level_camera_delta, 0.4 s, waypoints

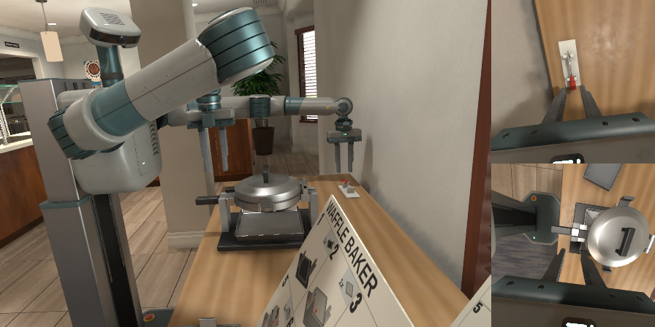R -105 222 865, 0 100 0, 100 0 -9, 40. L 377 378 1239, 0 100 -1, -100 0 3, 36. Base. Camera 1217, -2 25 97, 100 9 0

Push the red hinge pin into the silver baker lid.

R500500500 L501551502501500500500 B500500500
